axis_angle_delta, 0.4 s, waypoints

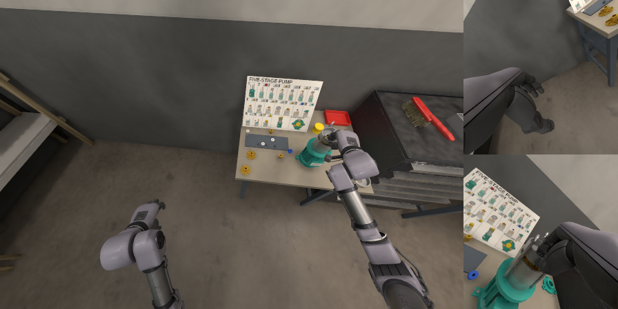R 544 -499 1000, 41 -18 -89, 83 -34 45, 0, tips 15 41 123, 21 54 125, 5 54 125, -12 43 56, -28 40 51. L 346 263 915, -1 6 -100, -100 2 1, 59, tips 15 -10 125, 24 -84 126, 5 -84 125, -14 -85 122, -36 -84 109. Base. Camera 225 -9 1574, 48 -7 -87, -14 -99 0

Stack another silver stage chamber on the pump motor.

right position: 0.0 -0.1 -1.4; rotation: -0.58 -0.80 -0.12 0.2; thumb: 0.5 3.3 -1.8; index: -0.2 -2.1 -1.0; middle: 0.0 -2.0 -1.3; ring: 0.0 -0.1 0.0; little: 0.0 -0.1 0.1
left position: 0.0 -0.1 0.0; gripper: 6.0; thumb: 0.0 0.0 0.0; index: 0.0 0.0 0.0; middle: 0.0 0.0 0.0; ring: 0.0 0.0 0.0; little: 0.0 0.0 0.0
